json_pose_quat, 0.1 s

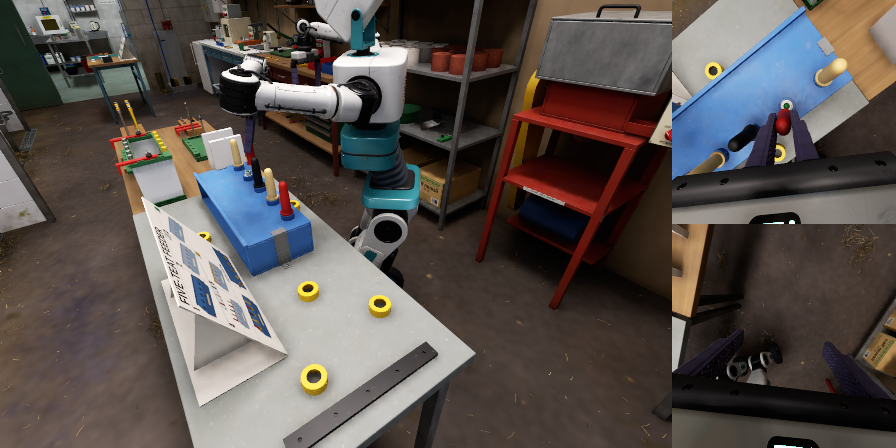R 400 -440 275, 0 0 -100, -50 -87 0, 128. L 441 160 225, 25 8 -96, 28 -96 0, 22. Base. Camera -101 1141 643, 20 -79 -57, -98 -21 -4
{"right": {"position": [0.400, -0.440, 0.275], "rotation": [0.000, 0.966, -0.257, 0.002], "gripper": 0.128}, "left": {"position": [0.441, 0.160, 0.225], "rotation": [0.020, -0.981, -0.141, -0.133], "gripper": 0.022}, "base": [0.000, 0.000, 0.000]}

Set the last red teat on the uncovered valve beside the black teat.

{"left": {"position": [0.434, 0.153, 0.211], "rotation": [0.018, -0.981, -0.140, -0.129], "gripper": 0.020}}
